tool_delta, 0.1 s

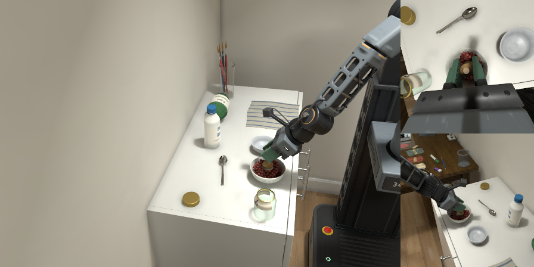R 181 703 866, -61 77 21, 34 1 94, 22. Camera 790, -2 58 81, 100 4 0

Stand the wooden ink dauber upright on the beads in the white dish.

R501494504500500500490
